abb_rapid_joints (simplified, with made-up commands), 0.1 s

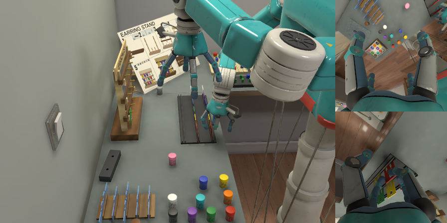R joints 29 39 -63 116 36 -90 81, 319 -177 64, 12 -2 -99, 98 -15 12, 72, tips 0 -58 123, 1 0 119, 0 28 123, -30 0 123. L joints 91 42 -62 92 -81 102 -19, 457 120 428, 0 0 -100, 1 -100 0, 126, tips 0 73 123, 73 0 123, 0 -73 123, -73 0 123. Torso joints 590. Base. Camera 559 861 812, -5 -84 -54, -100 8 -3
T_ROB_R: MoveAbsJ [29.3,38.6,-63.0,116.1,35.9,-89.9,81.2], v10, fine, tool0;
T_ROB_R: g_MoveTo 72.3;
T_ROB_R: Set_thumb [0.0,-57.6,123.4];
T_ROB_R: Set_index [0.6,0.0,118.8];
T_ROB_R: Set_middle [0.0,28.1,123.5];
T_ROB_R: Set_ring [-29.9,0.0,123.0];
T_ROB_L: MoveAbsJ [91.2,42.2,-62.2,92.2,-81.2,102.1,-18.9], v10, fine, tool0;
T_ROB_L: g_MoveTo 126.1;
T_ROB_L: Set_thumb [0.0,72.7,123.1];
T_ROB_L: Set_index [72.8,0.0,123.1];
T_ROB_L: Set_middle [0.0,-72.8,123.1];
T_ROB_L: Set_ring [-72.8,0.0,123.1];
Set_torso [589.6];
Set_base [0.0,0.0,0.0];

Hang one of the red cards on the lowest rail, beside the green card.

T_ROB_R: MoveAbsJ [29.3,38.6,-63.0,116.0,36.0,-89.9,81.1], v10, fine, tool0;
T_ROB_R: g_MoveTo 65.8;
T_ROB_R: Set_thumb [0.0,-57.4,123.1];
T_ROB_R: Set_index [0.9,0.0,119.4];
T_ROB_R: Set_middle [0.0,21.2,123.9];
T_ROB_R: Set_ring [-30.0,0.0,123.0];
